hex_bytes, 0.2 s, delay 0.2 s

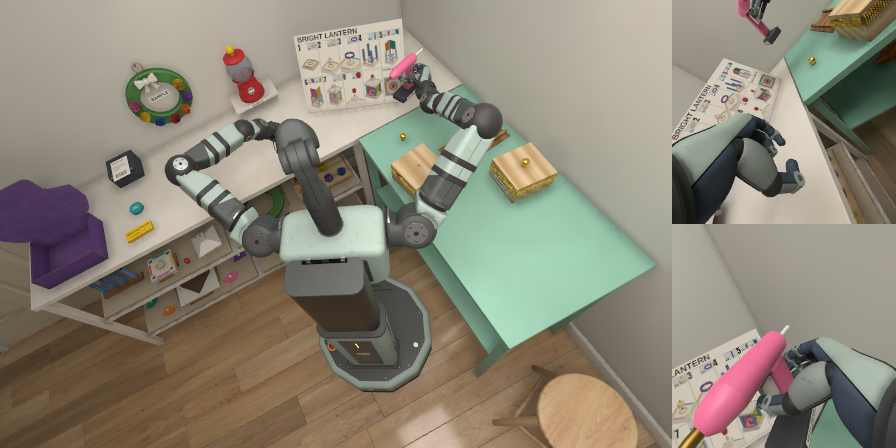R 62 924 1060, -69 30 66, 69 0 72, 45, tips 13 8 104, 17 66 106, 3 66 105, -11 66 102. L -345 1041 912, 5 100 3, -73 5 -68, 14, tips 14 -21 90, 14 -58 92, 5 -37 62, -8 -33 55. Base. Camera 1173, -18 86 47, 98 20 0

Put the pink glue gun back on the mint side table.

7FB8067EA800800800A068008008008008008008008008008008008008147F97F8800800800D4E8008008008008008008008008008008008007F77F87F9
